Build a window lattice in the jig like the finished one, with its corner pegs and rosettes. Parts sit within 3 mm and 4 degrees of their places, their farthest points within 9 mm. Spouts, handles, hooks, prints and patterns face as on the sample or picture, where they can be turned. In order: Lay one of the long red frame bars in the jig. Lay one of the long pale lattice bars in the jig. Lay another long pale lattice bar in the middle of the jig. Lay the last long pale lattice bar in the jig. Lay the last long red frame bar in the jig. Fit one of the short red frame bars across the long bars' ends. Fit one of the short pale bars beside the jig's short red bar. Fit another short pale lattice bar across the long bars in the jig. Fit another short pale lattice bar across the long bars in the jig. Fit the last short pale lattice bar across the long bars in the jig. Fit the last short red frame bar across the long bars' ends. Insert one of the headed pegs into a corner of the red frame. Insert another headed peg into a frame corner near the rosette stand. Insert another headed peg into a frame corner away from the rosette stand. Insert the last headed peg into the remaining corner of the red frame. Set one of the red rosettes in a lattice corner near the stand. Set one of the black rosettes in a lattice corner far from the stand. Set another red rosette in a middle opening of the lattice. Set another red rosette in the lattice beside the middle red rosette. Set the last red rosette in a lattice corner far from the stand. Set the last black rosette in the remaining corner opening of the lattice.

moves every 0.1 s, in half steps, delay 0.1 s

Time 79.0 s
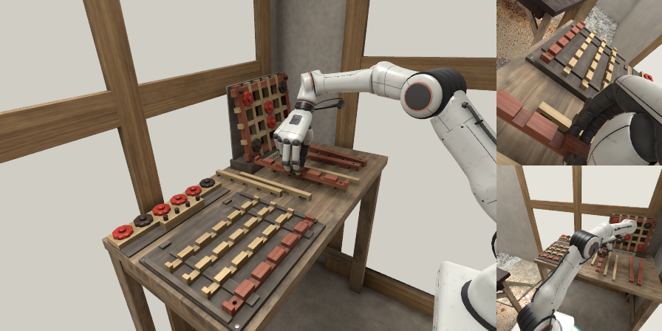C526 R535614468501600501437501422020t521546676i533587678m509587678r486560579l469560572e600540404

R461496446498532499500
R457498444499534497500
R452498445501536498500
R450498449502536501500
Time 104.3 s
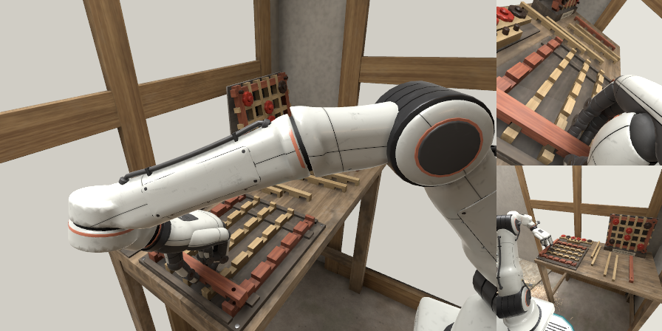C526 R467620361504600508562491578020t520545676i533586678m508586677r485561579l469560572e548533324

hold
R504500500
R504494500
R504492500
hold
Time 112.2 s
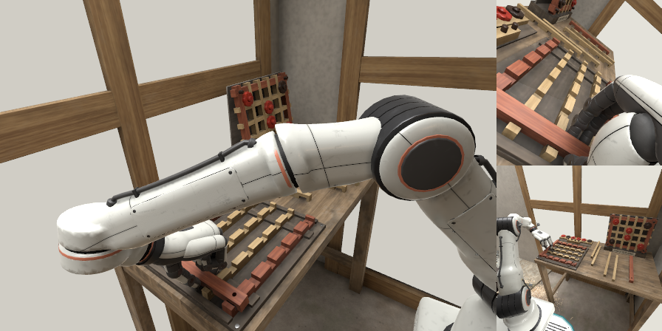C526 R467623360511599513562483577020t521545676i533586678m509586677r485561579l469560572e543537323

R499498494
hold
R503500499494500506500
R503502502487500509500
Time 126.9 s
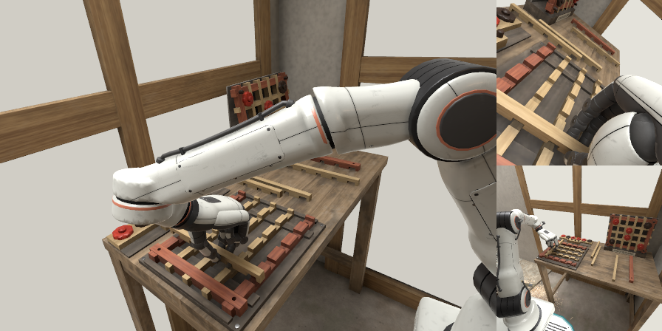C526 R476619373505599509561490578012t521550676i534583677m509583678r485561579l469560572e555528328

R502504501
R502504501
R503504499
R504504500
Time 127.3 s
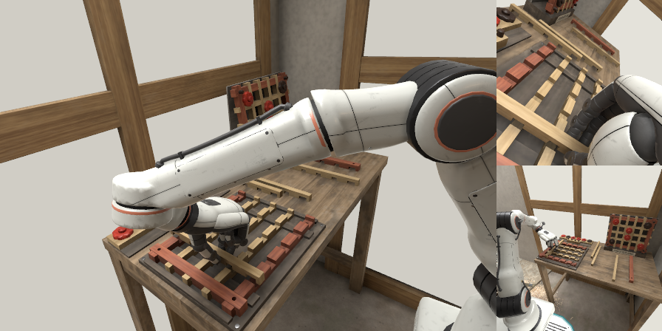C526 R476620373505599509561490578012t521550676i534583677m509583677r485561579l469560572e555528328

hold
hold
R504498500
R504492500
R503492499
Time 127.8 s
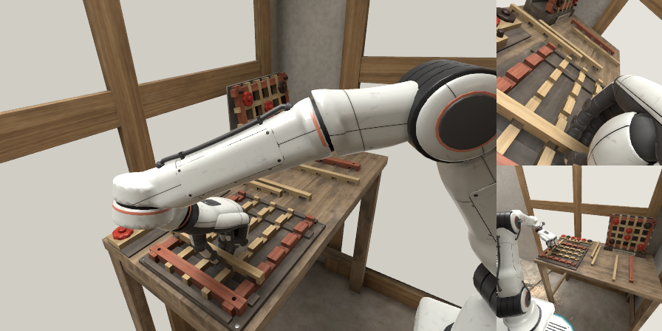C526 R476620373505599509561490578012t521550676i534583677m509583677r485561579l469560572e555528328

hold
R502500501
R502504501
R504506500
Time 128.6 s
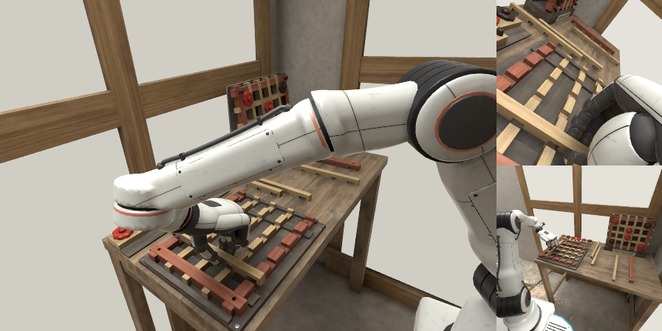C526 R476621373505599509561490578012t521550676i534583677m509583677r485561579l469560572e555528328

hold
R501502498505500496500
R501508498509500494500
R499510497509500494500
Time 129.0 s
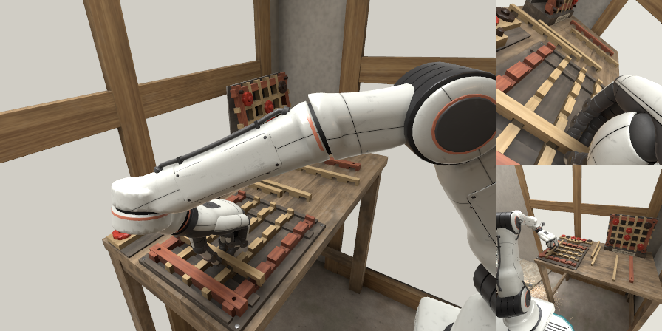C526 R476622373508599512561486578012t522550676i534583677m509583677r485561579l469560572e553530327

R501508498508500495500
R499502497
R499500497503500499500
R499498497
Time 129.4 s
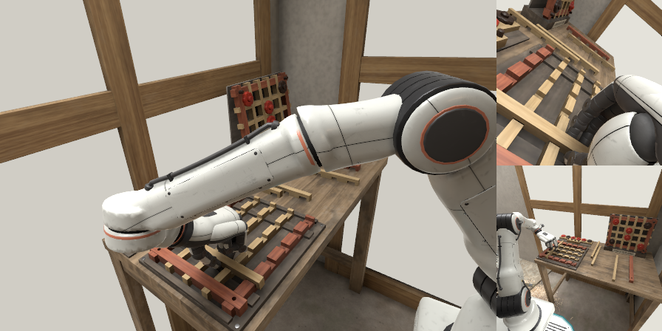C526 R476623372510598516561481577012t522550676i534583677m509583677r485561579l469560572e551531326

R500500496499500502500
R501500498492500505500
R503500502487498509500
R503502502486498510500i496483494
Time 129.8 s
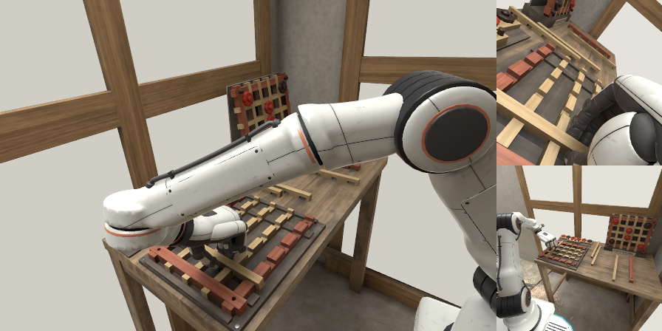C526 R476623372507599512561486578012t522550676i534583678m509583678r485561579l469560572e552530327

R503502502489500510500
R504500500
R503500499496500502500
hold
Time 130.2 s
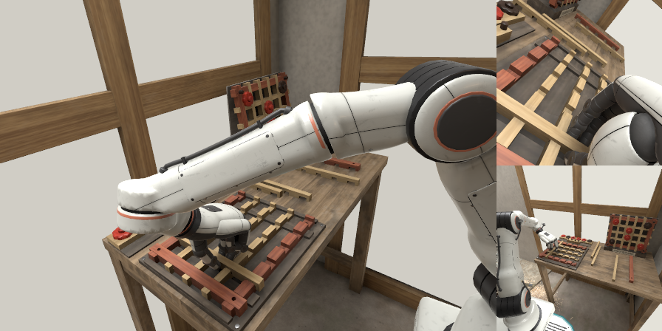C526 R476624372503600507561493579012t521550676i533583678m509583678r485561579l469560572e555528328

hold
Rt503523492i498487495m500488495
Rt501508498i499496499m500496499
Rt500499500i500501500m500501500
Rt500499500i500501500
Rt500498500i500502500m500501500
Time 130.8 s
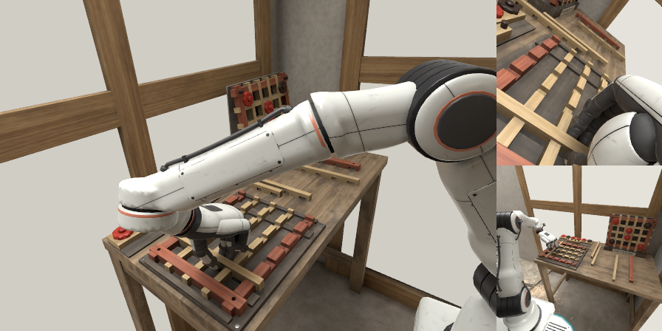C526 R476624372503600506561493579016t521548676i533586678m509586678r485561579l469560572e555528328

Rt500498500i500502500m500502500
Rt500496500i500503500m500503500
Rt500497500m499503499
Rm499503499
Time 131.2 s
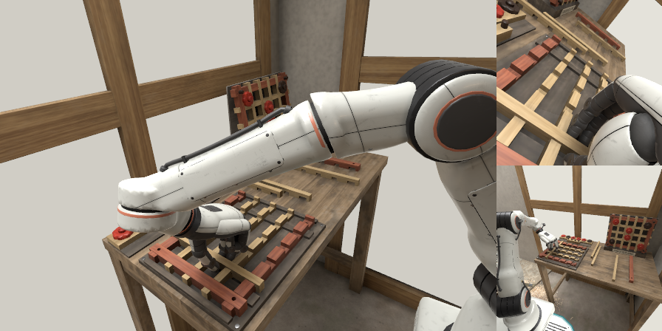C526 R476624372503600506561494579022t521545676i533588678m509588678r485561579l469560572e555528328

Rr501500500l499500500
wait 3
Rr499500500l501500500
R504494500m501499500
R504480500
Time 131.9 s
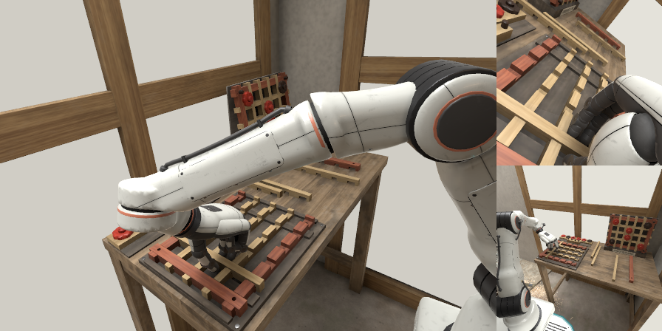C526 R476624372503600506561494579023t521545676i533589678m508590677r486561579l468560572e555528328

R502466501
R491466504495500504500r500499502l501500502
R478480505491500506500t500499500r500499505l502497507
R472492506487500509500m500501501r500498505l501498505
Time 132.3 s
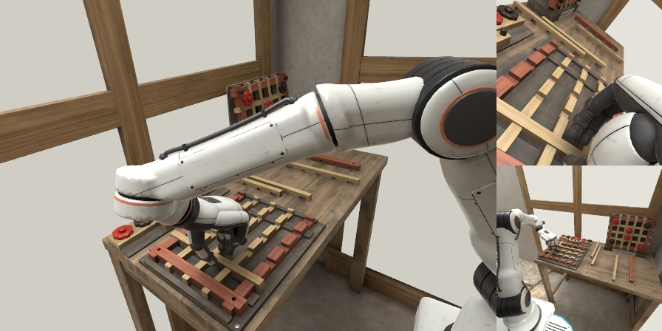C526 R473618373500600503561498579023t521545676i533589678m509589677r486560582l469559574e556528329

R471500505485500509500i500501500r500497509l501497507
R475504505487500509500r500498507l500500504
R481510504491500506500r500500505l500501504
R490514501r500500503l501500502
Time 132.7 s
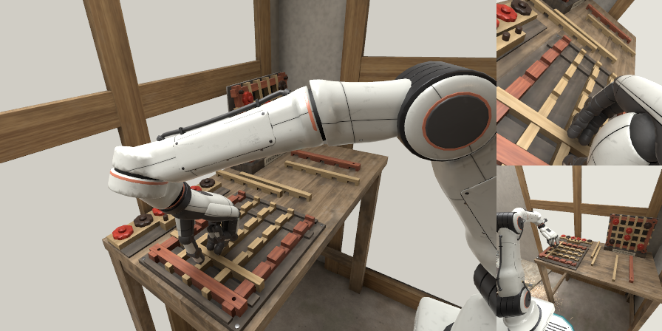C526 R467619373495600494561508579025t521544676i533590678m509590678r486558590l469557581e553530331

R498516499r500500503l501500502
R503520499i501500500
R503526499i501501500l500499502
R502526497497500501500
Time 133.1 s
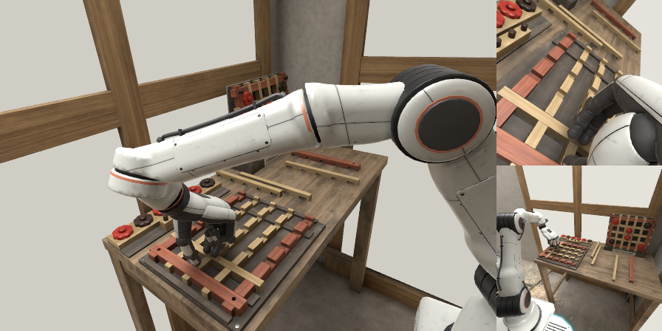C526 R466620374494600495561508578022t521544676i533587677m509588677r486558593l469557583e553530331

hold
Ri502504502
Rl501500500
R500520496i502505503m500503502
R500502496i502506503
R503482499m500504502
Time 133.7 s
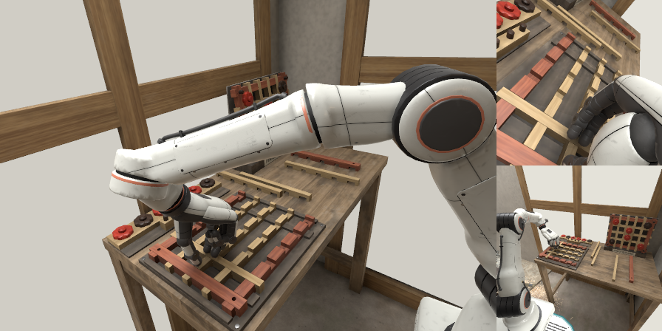C526 R467620373494600495562508578023t521544676i534587678m509589678r486558593l470556584e553530331

R521468523i501505501m500501500
R544460550499500502500i499500499m500499499
R563474569500500500500i499497499
R570490576i499497499
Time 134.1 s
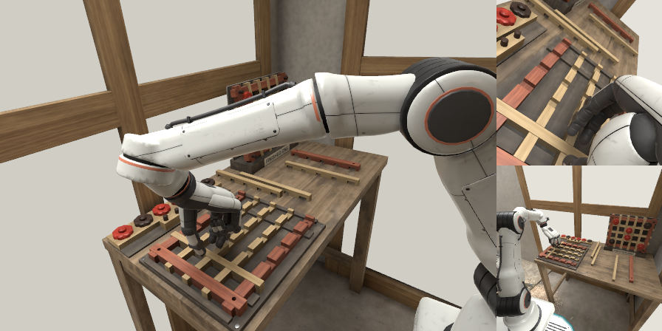C526 R472614380494600494561509578026t521544676i534592679m509590678r486558593l470556584e560526333

R573498580503500499500
R573498580504500498500
R573498580
R573498580504500498500
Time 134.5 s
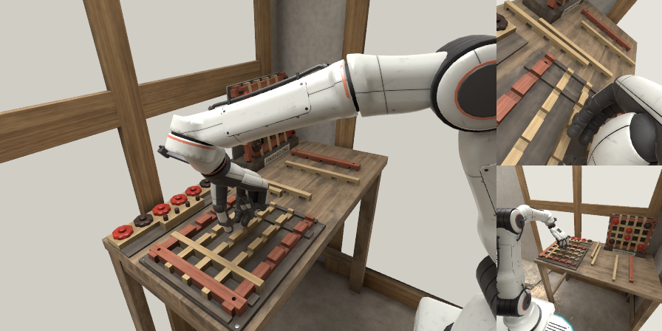C526 R488614397495600494561508579025t521544676i534590678m509590678r486558593l470556584e570521336

R573498580
R572498577
R573498580504500498500
R573498580
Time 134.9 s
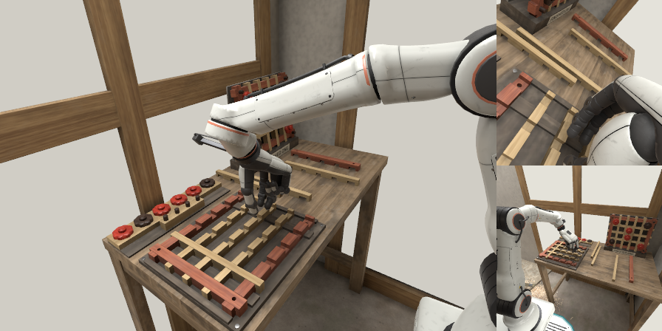C526 R506614417495600495561507579025t521544676i534590678m509590678r486558593l470556584e578519339

R573500580504500498500
R571498579
R573498580504502498500
R571498581507502497500
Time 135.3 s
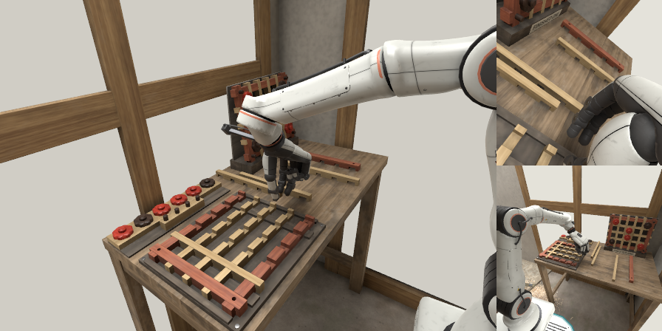C526 R520614432496600496561506579025t521544676i534590678m509590678r486558593l470556584e582518342

R570498580
R571498579504500498500
R573498580
R571498579504500498500
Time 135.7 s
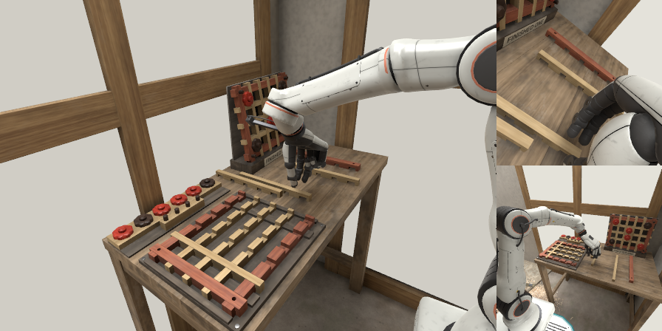C526 R538614452497600497561504579025t521544676i534590678m509590678r486558593l470556584e585519346

R570498580
R570498580506500499500
R571500581506500499500
R571500579
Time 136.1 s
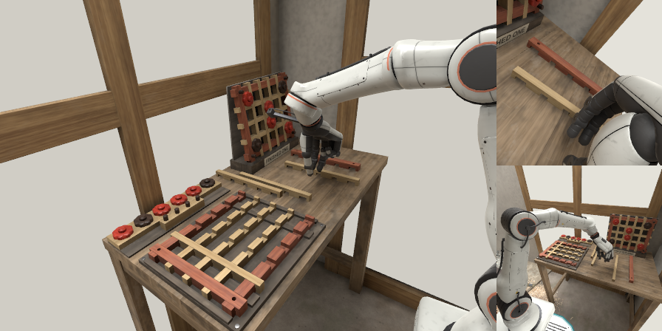C526 R552614468498600499561503579025t521544676i534590678m509590678r486558593l470556584e587521353

R565506573504500498500
R554516561
R531530537504500498500
R514534516
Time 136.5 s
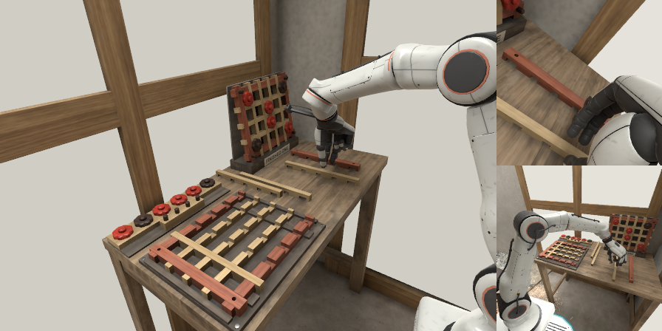C526 R565617482498600499560502580025t521544676i534590678m509590678r486558593l470556584e588524361

R503522502
hold
hold
hold
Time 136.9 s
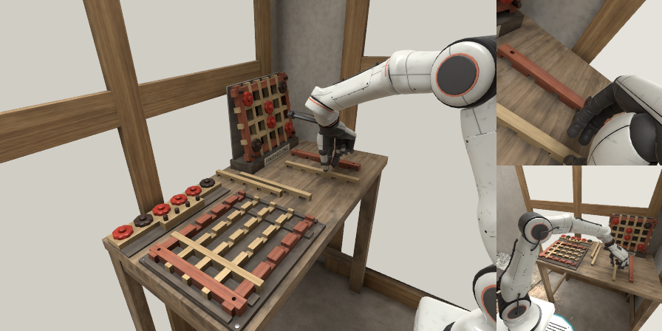C526 R566621483499600500561500580025t521544676i534590678m509590678r486558593l470556584e588524362

hold
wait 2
R499498497
hold
R499498497
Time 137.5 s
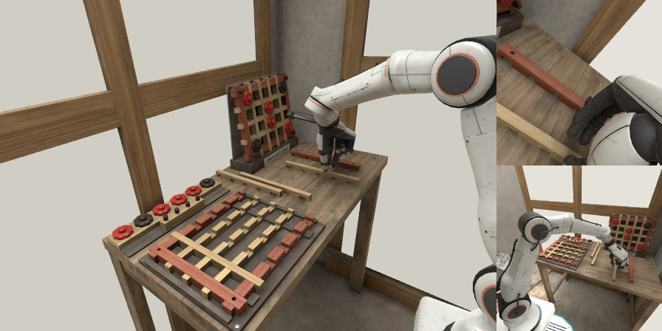C526 R566621483499600501561500580025t521544676i534590678m509590678r486558593l470556584e588524362

hold
hold
R499516497502500501500
R499532497
R499536497
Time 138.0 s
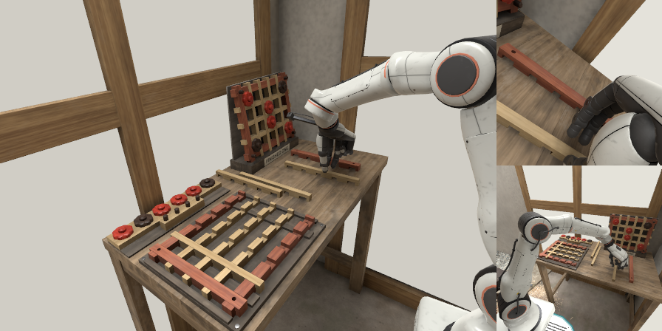C526 R565625483499600501561500580025t521544676i534590678m509590678r486558593l470556584e587525363

R501526498
R501514498
hold
hold
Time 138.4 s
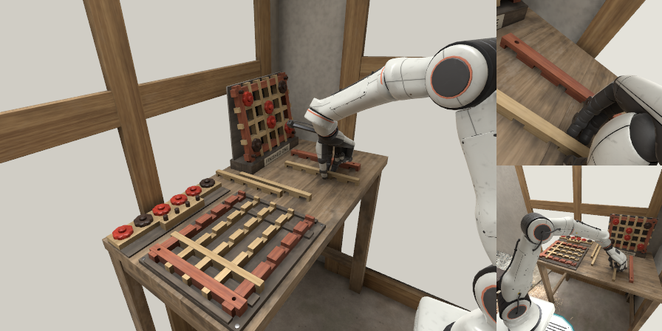C526 R565628483499600501561500580025t521544676i534590678m509590678r486558593l470556584e587525364

Rt500501501i500497500m500497500
Rt500503501i500495500m500495500
Rt500504500i500494500m500495500
Rt500506500i500494500m500495500
Rt500505500i500494500m500495500
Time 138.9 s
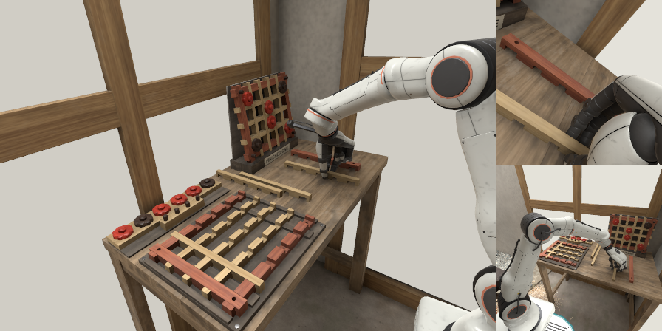C526 R565628483499600501561500580016t521547677i534584678m509585678r486558593l470556584e587525364

Rt501500500i500499500m500495500
Rt501512496i499494497m499495497r500500499l500500499
Rt503525491i497489495m499491495r500500496l500500496
Rt504535486i497484494m499487492l501501496
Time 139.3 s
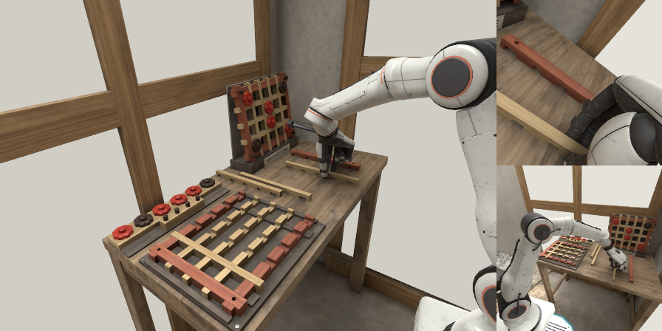C526 R565628483499600501561500580013t521548677i534582678m509583678r486558592l470556583e587525364

Rm499486493r500500496l501501496
Ri497483494m499485493r500500496l501501497
Rt504531488r500500496l501501497
Rr500501496l500501497
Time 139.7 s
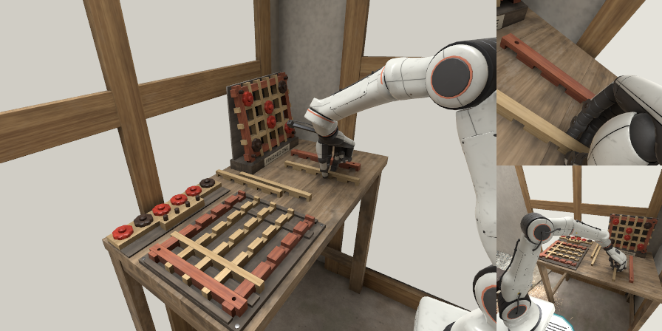C526 R565628483499600501561500580012t521550676i534582678m509583678r486558587l470557578e587525364

Rr500501496l500501497
R501496498
R499478497r499501496l500501497
R499456497
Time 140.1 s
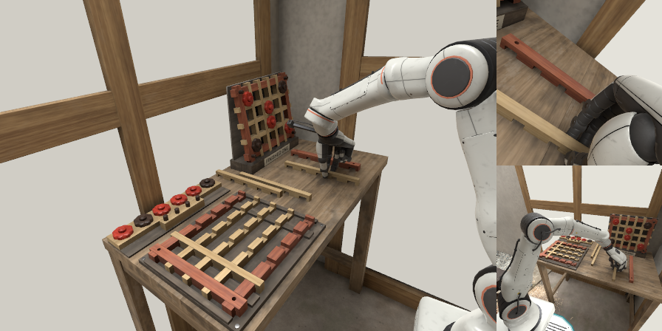C526 R565627483499600501561500580012t521550676i534582678m509583677r486558583l469558575e587525363

R495440492
R489438484t503532488r500502498l500501499
R469454459501500498500
R451474435
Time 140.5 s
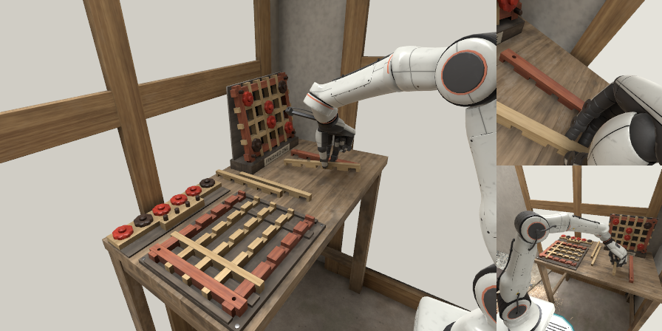C526 R560615477499600502561499579012t521549676i534582678m509583677r486560580l469560573e588522357

R441490422
R437496417501500498500
R435500416
R437500417
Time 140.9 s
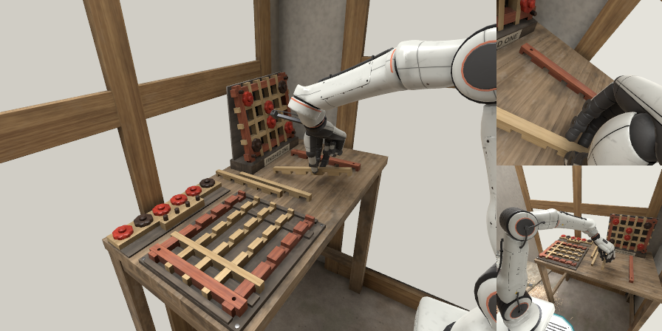C526 R548614462500600504561497579012t521549676i534582678m509583677r486560580l469560573e587519348

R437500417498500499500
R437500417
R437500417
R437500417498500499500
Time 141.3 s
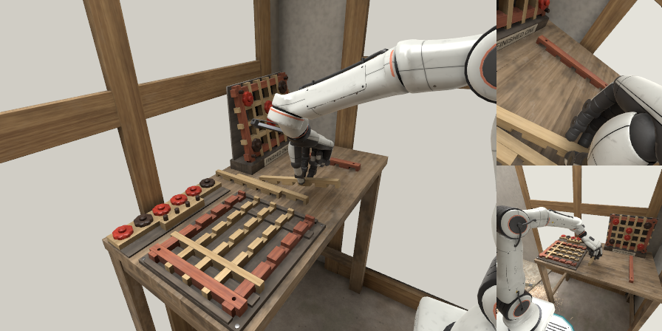C526 R532614442501600504561496579012t521549676i534582678m509583677r486560580l469560573e585518341

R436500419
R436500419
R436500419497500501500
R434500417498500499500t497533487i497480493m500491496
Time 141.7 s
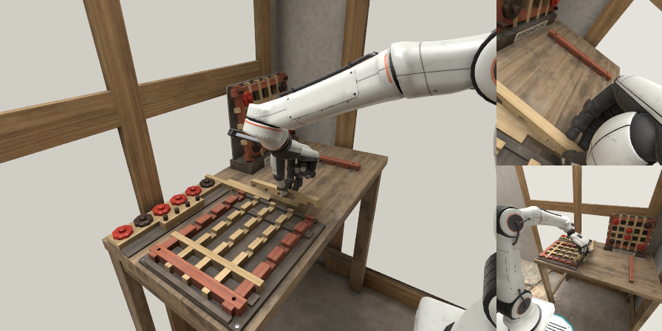C526 R519614426502600505562495578011t528549677i534585679m508577676r486560580l469560573e582518338

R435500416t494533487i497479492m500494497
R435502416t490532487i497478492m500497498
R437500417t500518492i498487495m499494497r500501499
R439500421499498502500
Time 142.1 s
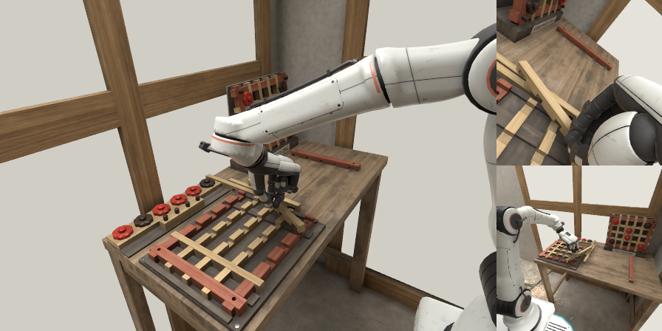C526 R504614408503600505562494578000t523565672i533577676m508573673r486561580l469560573e576519335

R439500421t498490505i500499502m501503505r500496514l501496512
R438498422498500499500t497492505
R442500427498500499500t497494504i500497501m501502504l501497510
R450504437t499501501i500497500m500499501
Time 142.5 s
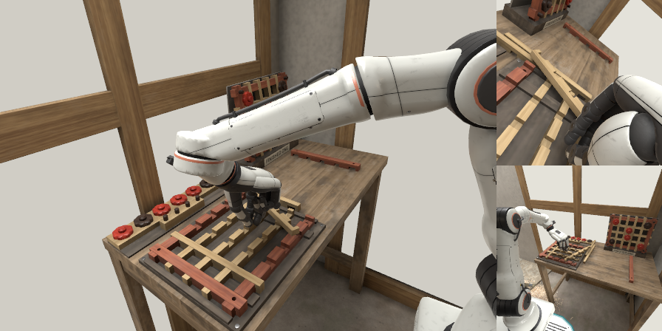C526 R491614391504600506562492578000t521557677i533576679m509575678r486557593l469556584e567522332

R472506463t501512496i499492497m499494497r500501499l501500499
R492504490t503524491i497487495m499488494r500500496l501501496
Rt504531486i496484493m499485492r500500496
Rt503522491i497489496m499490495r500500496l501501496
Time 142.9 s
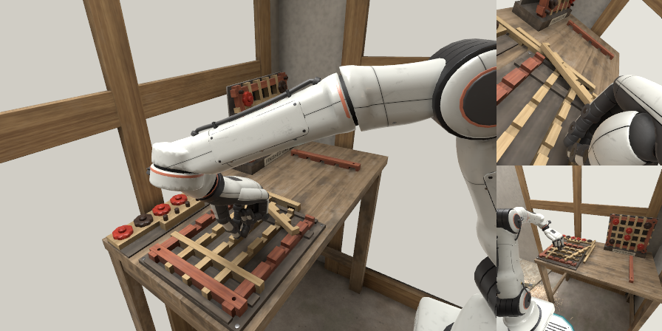C526 R486615386504600506562493578000t522562675i534572678m509572677r486557590l470556581e564523331

Rt501513495i498493498m499494498r500500496l501501496
Rt501507497i499496499m499497499l500500498
R503484499t500502498i500501499m500502500r500500499l501500499
R503466502500502500500t500490500i501512502m500513501r500500503l501500502
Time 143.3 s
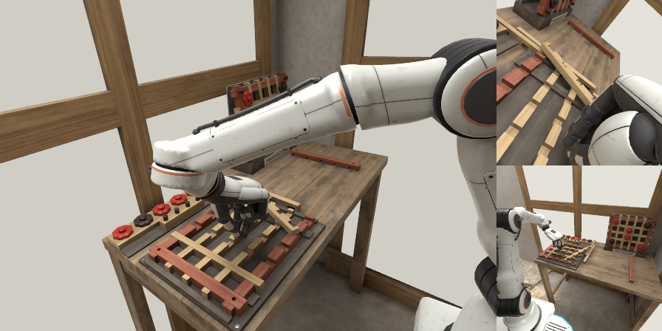C526 R487613386503600506562493578000t521560675i534573678m508573677r486557587l470557578e565523331

R517470522502510497500t499479501i500514500m500517501r500498504l501498504
R534484548506518494500t499478501i500517501m500520501r500500503l501498504
R544498564507524493500t500486501i500514500r500500503l500499503
R548498573508528491500i500509500l500500502
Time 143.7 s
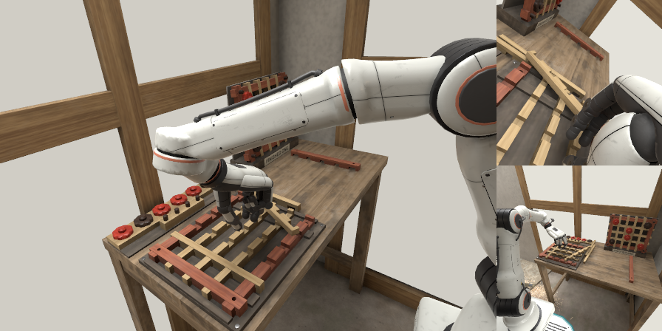C526 R494610397509599509572488568033t521539676i534593679m508594678r486556591l470555583e564524334

R551500576506530490500m500501500r500500502l500500502
R550500575508530491500i500500499r499501502l500500502
R547500568509528489500t500501501m501499500
R541500559508524491500t500501500i500499500
